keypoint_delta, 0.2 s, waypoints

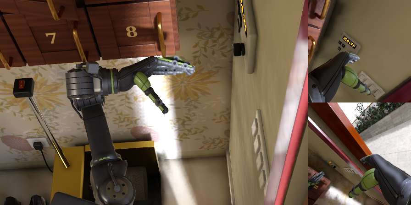R 59 969 207, -20 27 94, 97 -4 22, 96, tips 15 -12 123, 21 106 124, 4 106 125, -13 107 122, -28 104 102. L -49 970 667, 83 28 -49, -54 15 -83, 96, tips 15 12 123, 21 -106 124, 4 -106 125, -13 -107 122, -28 -104 102. Camera 2412, -9 83 54, 99 10 0

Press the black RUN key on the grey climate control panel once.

L500500500507498510493502490t548458494i502483491m500484497r500491497l499498498
